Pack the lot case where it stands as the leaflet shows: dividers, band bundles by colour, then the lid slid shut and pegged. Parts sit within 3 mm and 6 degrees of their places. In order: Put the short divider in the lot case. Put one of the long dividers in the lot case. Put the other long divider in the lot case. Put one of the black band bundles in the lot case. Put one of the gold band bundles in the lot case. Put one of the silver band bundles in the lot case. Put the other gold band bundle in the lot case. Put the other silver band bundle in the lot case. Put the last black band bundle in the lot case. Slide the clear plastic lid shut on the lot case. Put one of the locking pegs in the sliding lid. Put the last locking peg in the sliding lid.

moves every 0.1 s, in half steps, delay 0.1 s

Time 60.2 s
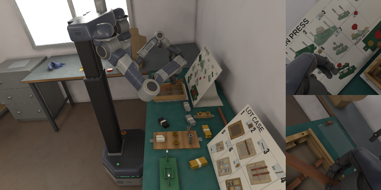C534 R534666532512599507479496598009t514533624i524557626m506558625r490542556l478542551e492621442 L545648572504600498405504530047t515484624i524422625m507422626r490460566l478461559e462645564

R496518543501534497500
R499524528503528496500
R499526514501518497500
R496520505
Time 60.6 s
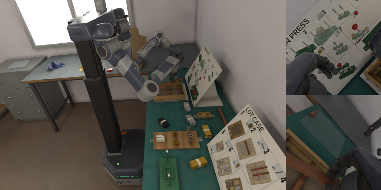C534 R534670540516599504502496600009t514533624i524557626m506558625r490542556l478542551e490626446 L545648572504600498405504530047t515484624i524422625m507422626r490460566l478461559e462645564

R496510502
hold
hold
R499498498502502499500
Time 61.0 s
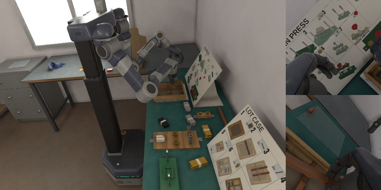C534 R534672541516599503503496600009t514533624i524557626m506558625r490542556l478542551e489626446 L545648572504600498405504530047t515484624i524422625m507422626r490460566l478461559e462645564

Re503496496
R497498499500500500500
hold
hold
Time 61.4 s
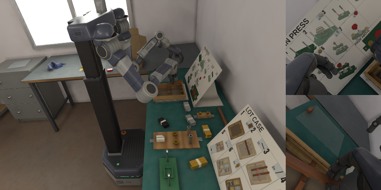C534 R534672541516599504504496600009t514533624i524557626m506558625r490542556l478542551e490626445 L545648572504600498405504530047t515484624i524422625m507422626r490460566l478461559e462645564

R498512501502506499500
R496524500502510499500
R496524500
R497520499501502497500
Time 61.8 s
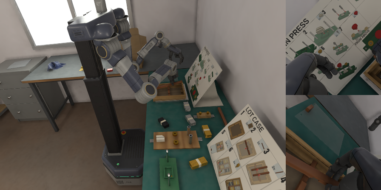C534 R534675541516599504508495600009t514533624i524557626m506558625r490542556l478542551e487628446 L545648572504600498405504530047t515484624i524422625m507422626r490460566l478461559e462645564

R498518501
R498516501500500500500
R496518502t501513496i498491497m500495498r499501499
R496522500
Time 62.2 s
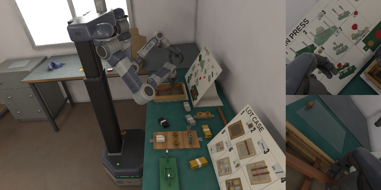C534 R534679541517598504508494599009t514533624i524557626m506558625r490542556l478542551e485630446 L545648572504600498405504530047t515484624i524422625m507422626r490460566l478461559e462645564

R496518500499500503500
R497512499501500506500
R500510500502500508500
R500510500501500511500
